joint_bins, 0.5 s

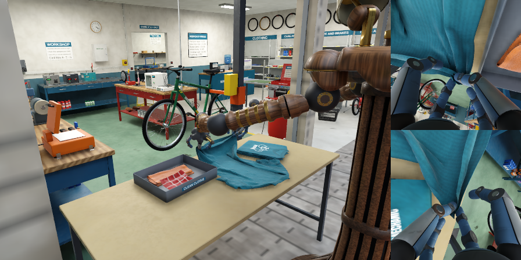R joints 40 67 -84 68 70 -56 49, 934 -237 143, 43 28 -86, 86 -43 29, 0, tips 0 -10 181, 55 0 179, 1 8 183, -55 0 178. L joints 33 71 -92 69 70 -50 -3, 933 142 139, 44 -28 -85, -62 60 -51, 0, tips 0 8 179, 55 0 179, 0 -12 179, -54 0 179. Torso joints 423. Base. Camera -354 1295 789, 72 -63 -29, -66 -75 -3

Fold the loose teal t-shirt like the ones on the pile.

146 141 118 159 139 115 76 0 128 128 128 128 128 128 128 128 128 128 128 128 144 143 119 160 140 117 75 1 128 128 128 128 128 128 128 128 128 128 128 128 128 128 128 128
